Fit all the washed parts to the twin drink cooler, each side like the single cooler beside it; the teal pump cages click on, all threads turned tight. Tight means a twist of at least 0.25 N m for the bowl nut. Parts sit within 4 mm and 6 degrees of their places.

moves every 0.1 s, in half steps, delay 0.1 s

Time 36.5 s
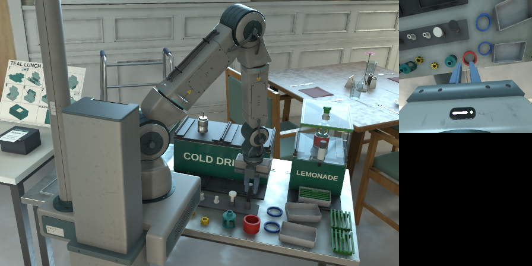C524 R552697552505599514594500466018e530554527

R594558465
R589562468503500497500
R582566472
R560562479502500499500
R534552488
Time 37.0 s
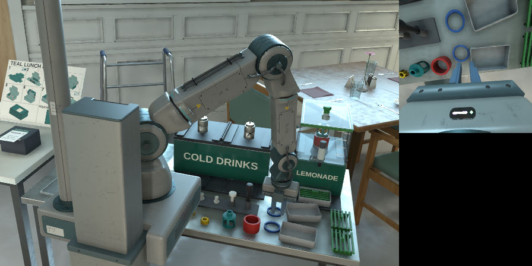C524 R573713545505599516594500466018e546572518

R511530497
R502510499
hold
hold
hold
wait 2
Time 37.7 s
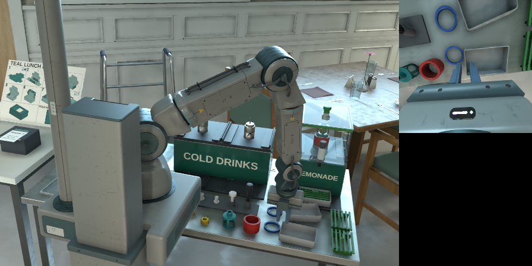C524 R574717544506599516594500466018e548575517

R499514498
R499526496
R499536496
R499534496
R497534497
R500528500
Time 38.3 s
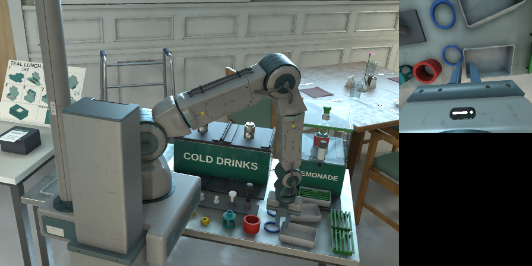C524 R574724543506599516594500466018e551582517

R500518500
hold
hold
R500498500500500500482
hold
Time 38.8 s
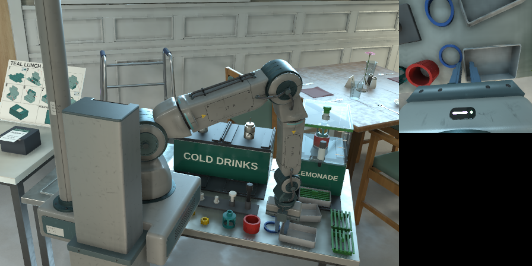C524 R574727543506599516594500466018e552584517

hold
hold
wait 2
R498482501
R498464506
R493450527
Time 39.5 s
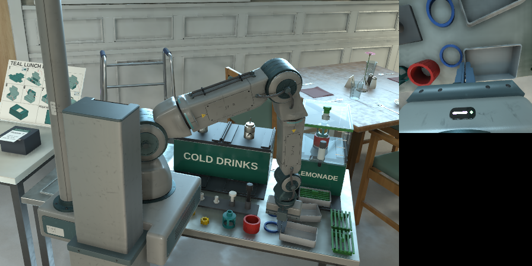C524 R574723543506599516594500466002e551581517

R488448553500498500500
R483452578
R479458594500498500500
R476466603500498500500
R478472606
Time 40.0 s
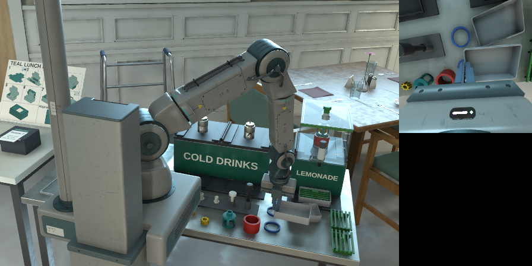C524 R569712563505599516595500467002e542572532

R475478607500498500500
R473482607501496498500
R468490605
R458494603500498500500
R445502595500498500500
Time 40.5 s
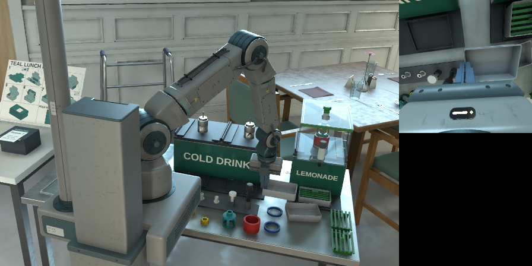C524 R562708590505599516595500469002e531572552

R432510585500496500500
R422516576
R417520571
R417522569500498500500
R424522569
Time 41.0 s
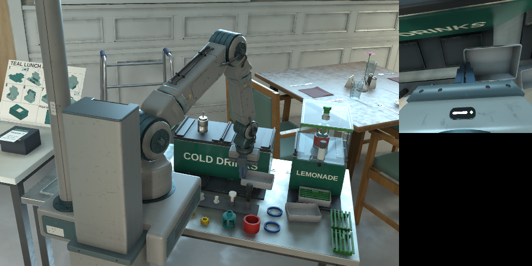C524 R543713610505599516596500472002e517575569

R441522557
R459520539
R480512520
R494504507502498501500
hold
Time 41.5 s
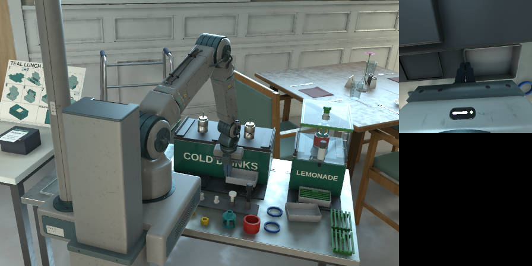C524 R533717619505598517596500472002e510579576

R501500498500500500500
hold
hold
hold
R497512495
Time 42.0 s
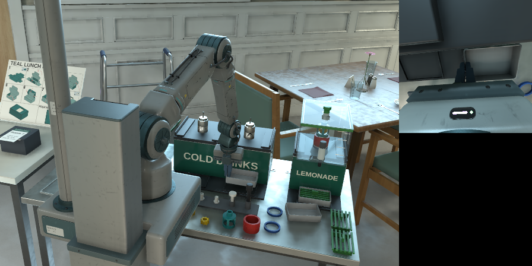C524 R534717619505598517596500472002e510579576

R494526492500498500500
R494530492
R497526495
R499522498
R498518499
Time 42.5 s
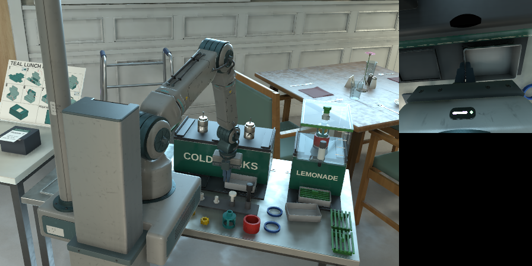C524 R532723617504598517596500473002e512584577

R500510500
R500504500
hold
hold
R500500500500500500513
hold
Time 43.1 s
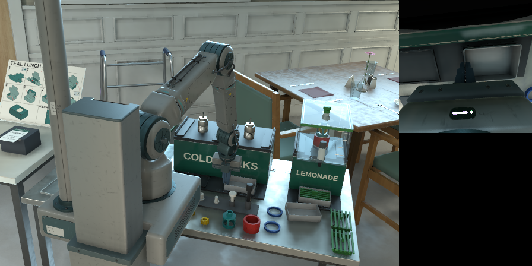C524 R532725617505598517596500473007e512585577

hold
hold
R500488500
R500468500
R510456494
R525460484500498500500
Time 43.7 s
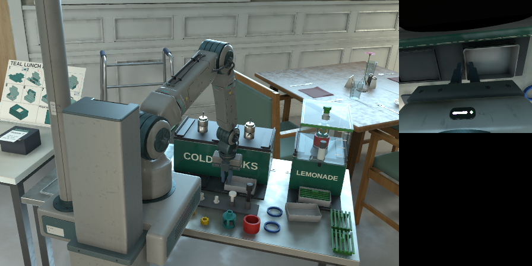C524 R532721617505598517596500473015e512581576

R550470468500496500500e527476468
R577478452500494500500
R595486441500494500503
R604490437500494500500
R602492438500492500500
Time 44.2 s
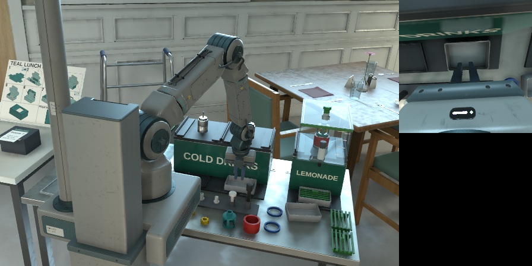C524 R549714607504598517597500477018e524578564

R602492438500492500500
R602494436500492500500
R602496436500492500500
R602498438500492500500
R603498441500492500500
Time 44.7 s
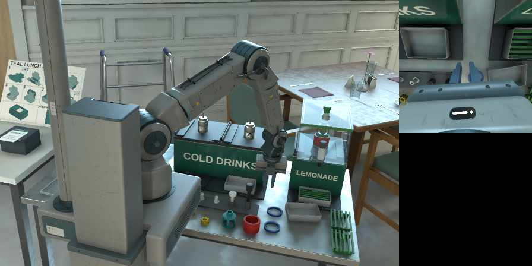C524 R575713591503599517599500484018e539581547

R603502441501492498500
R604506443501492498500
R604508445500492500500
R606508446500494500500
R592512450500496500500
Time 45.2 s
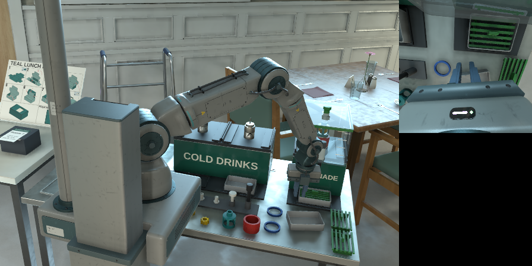C524 R601714576501599517600500491018e550593534

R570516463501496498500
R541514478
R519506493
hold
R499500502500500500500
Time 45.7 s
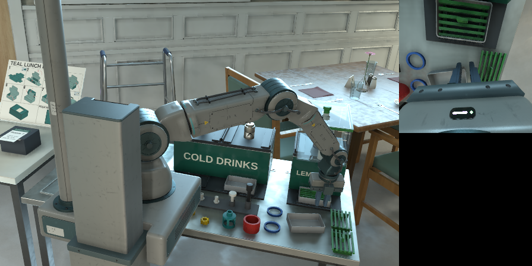C524 R614717569501598517600500494018e553601530

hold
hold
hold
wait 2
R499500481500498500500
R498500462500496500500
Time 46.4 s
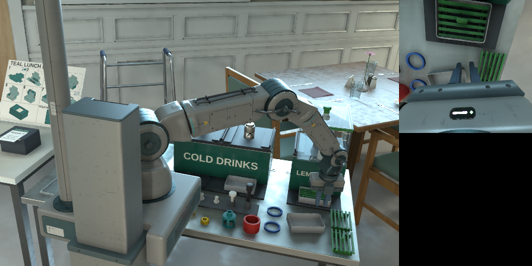C524 R614717569501598517600500494018e554601529

R497500441500496500500
R497500435500494500500
R495508441500494500500
R497516456500496500500
R498528477
